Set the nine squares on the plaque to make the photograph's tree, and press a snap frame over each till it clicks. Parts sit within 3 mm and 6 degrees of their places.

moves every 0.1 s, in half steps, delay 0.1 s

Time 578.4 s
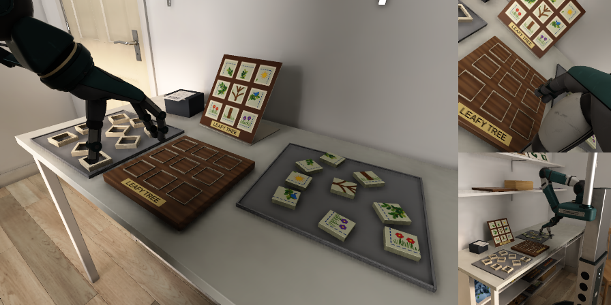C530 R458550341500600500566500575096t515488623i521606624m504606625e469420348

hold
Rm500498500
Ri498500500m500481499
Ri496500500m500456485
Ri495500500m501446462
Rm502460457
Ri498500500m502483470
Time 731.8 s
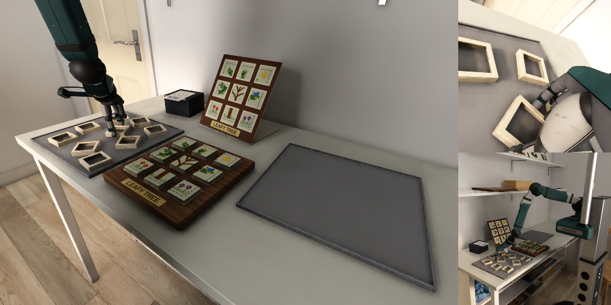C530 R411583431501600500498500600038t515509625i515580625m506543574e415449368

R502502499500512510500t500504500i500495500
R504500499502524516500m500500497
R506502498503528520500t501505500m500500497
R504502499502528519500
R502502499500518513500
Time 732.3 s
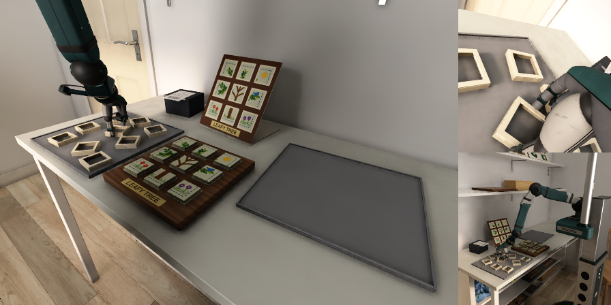C530 R411583431490599502514499599038t515509625i515580625m506543570e416449369

Rm500501498
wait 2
Rt501512499i502488499
R500498500t501524497i502477496
R500484500t502534493i503468491m500500498
R506468498i503468491m500500497
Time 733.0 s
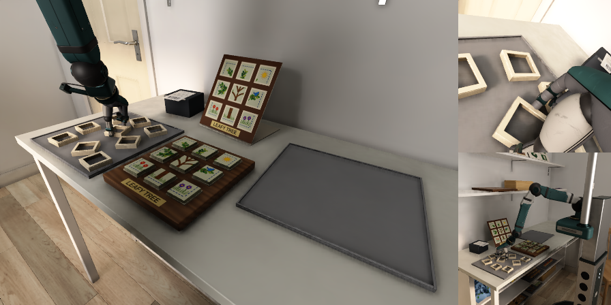C530 R411583431486599502519500598037t515510625i515579626m506544567e416449369

R534448485500506500500t503535492i505466490
R566436468499512498500m500501498
R605438449497520500500t502535493
R632450436496526498500
R647472430493528498500
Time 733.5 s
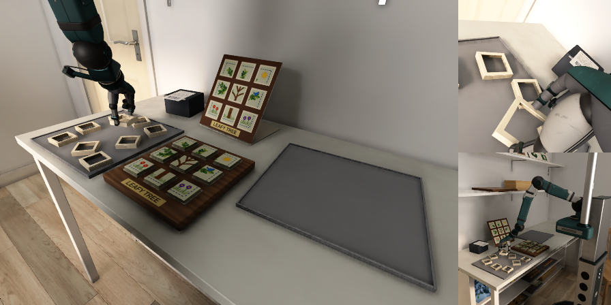C530 R423571425487599503527501596036t515511625i516579625m506545564e423436363

R651490428493530498500
R651506428494532499500
R647516430496532498500
R627526440496526498500
R598530454496518498500
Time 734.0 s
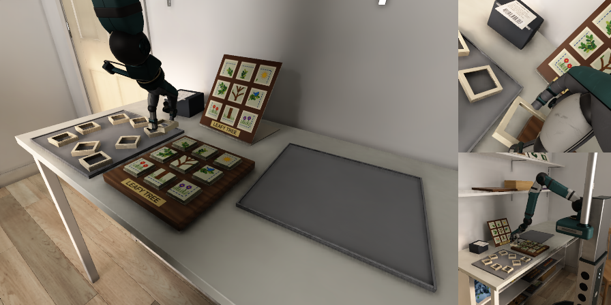C530 R459568407488599502552504585036t515511625i516579625m506545564e444431355

R558522471496510498500
hold
hold
hold
hold
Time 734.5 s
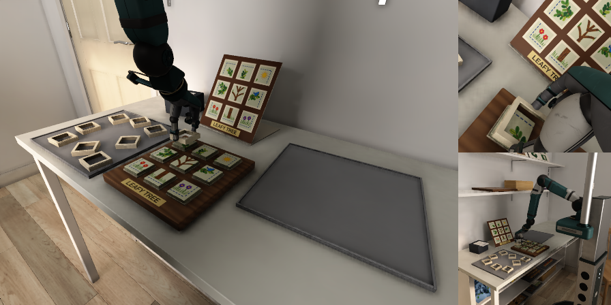C530 R472572401489599501559506581036t515511625i516579625m506545564e452434353

hold
R496506505501502502500
R493514510502504503500
R494522509
R498524504
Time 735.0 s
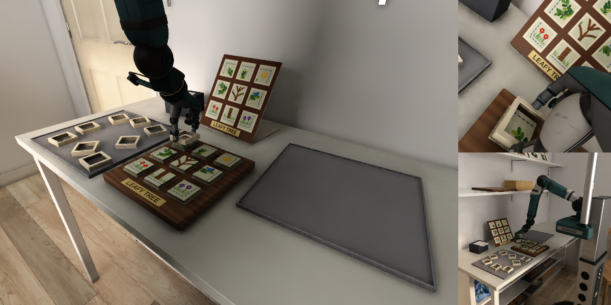C530 R471574402488599502560506580036t515511625i516579625m506545564e452436354

R500518500
R502510499
R502504496
R500502493
R500502493503500498500
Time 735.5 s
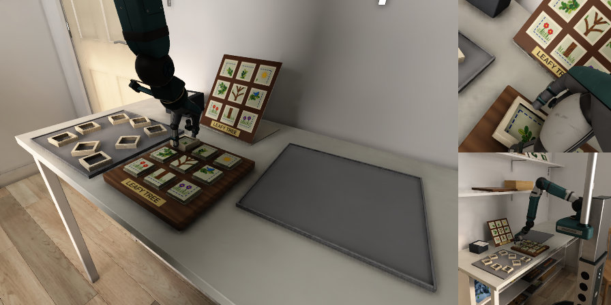C530 R471578402488599502560506580036t515511625i516579625m506545564e453439355

R499502496506500495500
R499504498508500497500
R499504498506500498500
R500502500t503535492m500500499
R500502500
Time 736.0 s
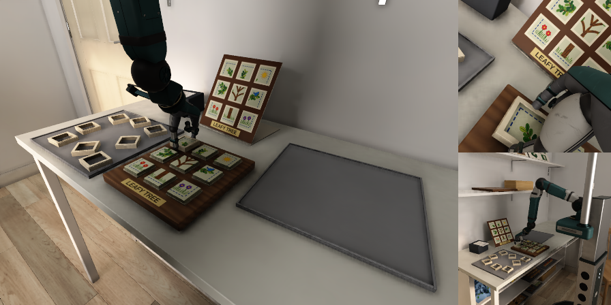C530 R471578401490599507560501580036t515511625i516579625m506545564e453440356

hold
hold
R500508500
R500512500
R500518500
R500522500
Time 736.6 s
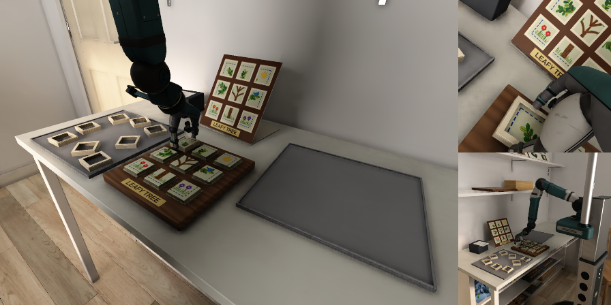C530 R471579401491599507560500580036t515510625i516578625m506545563e453441356

R499526498
R500528497
hold
hold
hold
R498512497t501519498i501484497
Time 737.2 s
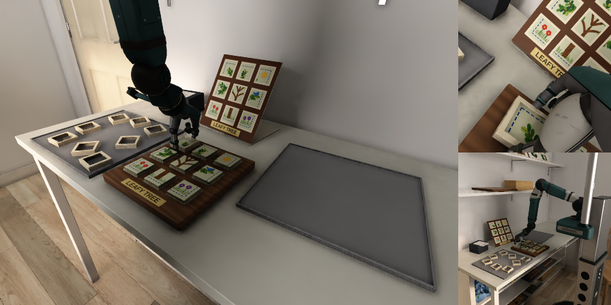C530 R471580402491599508561500580037t515509624i516577625m506545563e453442357

R498500497t500501500i500500501
R498498497t500498500i500502500
R499498496t500496500i500503500
R499496496t500492500i500509500m500499503
R499490498t500495500i500509500m500499506
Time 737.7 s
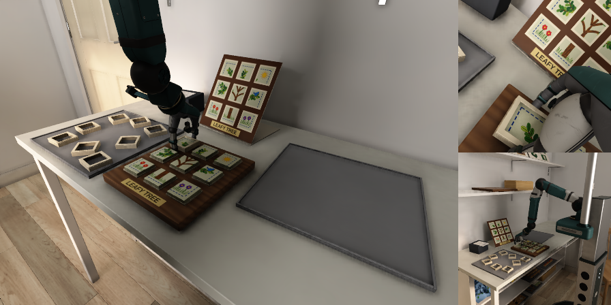C530 R471579401490599507560500580043t515506624i516582625m506545563e453441356

R500478500t500499500i500507500
R496468501500498500500i500502500m500500506
R472464499499490498500m500500505
R440464500498482497500t500501500m500499505
R403470500495470494500
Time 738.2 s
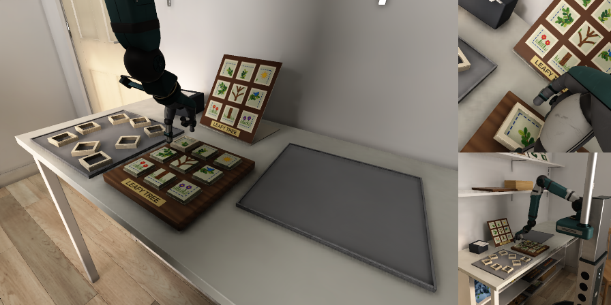C530 R467572401491599506557500582048t515504624i516590625m506544572e451435354

R374476502496460491500
R360486502496454491500
R356496500497454492500
R353506500497452492500
R353512500498450491500
